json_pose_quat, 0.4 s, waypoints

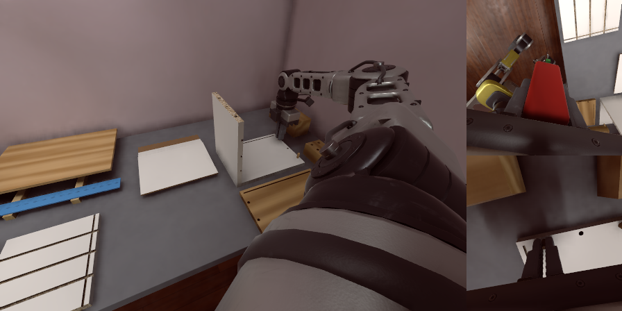R 301 -686 795, 1 0 -100, -85 53 -1, 6. L 325 55 1109, -14 -8 -99, 51 -86 0, 42. Base. Head -55 40. Camera 87 -67 1220, 44 -63 -64, -82 -57 0
{"right": {"position": [0.301, -0.686, 0.795], "rotation": [0.003, -0.483, 0.876, -0.004], "gripper": 0.006}, "left": {"position": [0.325, 0.055, 1.109], "rotation": [0.021, 0.961, 0.264, -0.077], "gripper": 0.042}, "base": [0.000, 0.000, 0.000], "head": [-0.964, 0.695]}

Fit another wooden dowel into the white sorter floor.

{"right": {"position": [0.302, -0.687, 0.793], "rotation": [0.001, -0.484, 0.875, -0.001], "gripper": 0.000}, "left": {"position": [0.326, 0.052, 1.110], "rotation": [0.019, 0.961, 0.265, -0.077], "gripper": 0.032}, "base": [0.000, 0.000, -0.001], "head": [-0.962, 0.695]}
